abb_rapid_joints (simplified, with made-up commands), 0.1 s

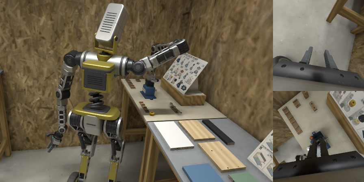R joints -23 125 27 119 104 -58 -138, 439 -288 1015, 37 3 -93, 8 -100 0, 12. L joints 9 22 -121 29 44 -32 21, 20 411 367, -23 46 -86, 83 56 8, 40. Torso joints 362. Base. Camera -1180 -389 1448, 92 12 -36, 17 -98 11
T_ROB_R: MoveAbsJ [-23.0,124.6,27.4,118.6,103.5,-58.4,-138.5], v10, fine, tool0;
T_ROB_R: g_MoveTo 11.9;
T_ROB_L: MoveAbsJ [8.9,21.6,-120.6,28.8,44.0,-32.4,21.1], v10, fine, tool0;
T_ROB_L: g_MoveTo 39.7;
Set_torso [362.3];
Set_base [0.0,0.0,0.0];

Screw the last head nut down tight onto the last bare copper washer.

T_ROB_R: MoveAbsJ [-23.8,124.6,27.0,119.1,102.4,-57.4,-137.8], v40, fine, tool0;
T_ROB_R: g_MoveTo 0.0;
